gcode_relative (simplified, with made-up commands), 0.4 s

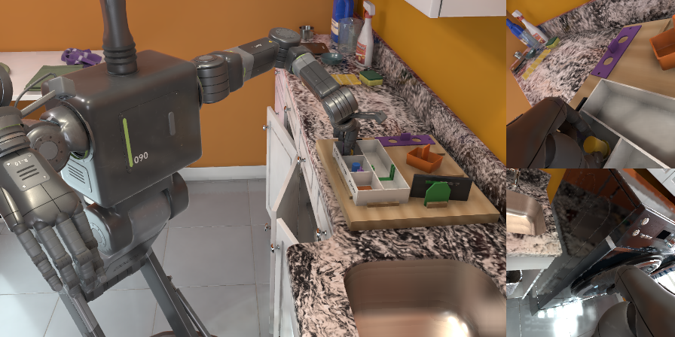R 348 -365 1264, 0 0 -100, 100 0 0, 96, tips 15 -12 123, 21 106 124, 4 106 125, -13 107 122, -28 104 102. L 239 538 978, 0 3 -100, 30 -95 -3, 5, tips 14 -34 123, 15 -62 125, 6 -45 63, -10 -43 56, -22 -42 51. Base. Camera 819 -566 1663, -55 65 -52, 76 65 0

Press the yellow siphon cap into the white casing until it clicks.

T1 G91 G1 X0.4 Y0.7 Z0.0
T2 G91 G1 X0.2 Y0.8 Z7.4 A0.0 B0.0 C0.0 S0.0
M100 (base) -0.1 0.0 0.0
